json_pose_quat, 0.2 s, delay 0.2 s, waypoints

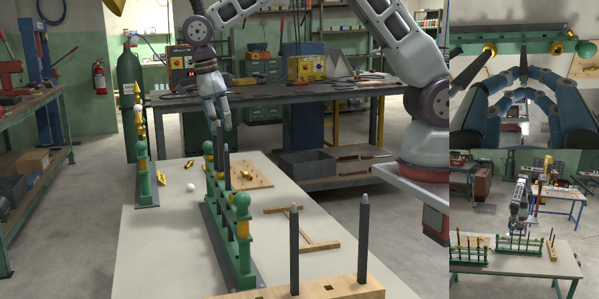R 832 -111 281, -17 0 -98, -1 -100 0, 5, tips 19 -11 145, 18 10 145, -18 5 145, -18 -4 145. Base. Camera 1014 917 505, -18 -95 -26, -98 20 -5
{"arm": {"position": [0.832, -0.111, 0.281], "rotation": [0.001, 0.996, -0.003, -0.087], "gripper": 0.005, "thumb": [0.019, -0.011, 0.145], "index": [0.018, 0.010, 0.145], "middle": [-0.018, 0.005, 0.145], "ring": [-0.018, -0.004, 0.145]}, "base": [0.000, 0.000, 0.000]}

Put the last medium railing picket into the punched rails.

{"arm": {"position": [0.832, -0.111, 0.279], "rotation": [0.001, 0.996, -0.003, -0.086], "gripper": 0.000, "thumb": [0.019, 0.023, 0.123], "index": [0.018, -0.037, 0.105], "middle": [-0.018, -0.040, 0.105], "ring": [-0.018, 0.040, 0.105]}, "base": [0.000, -0.001, 0.000]}
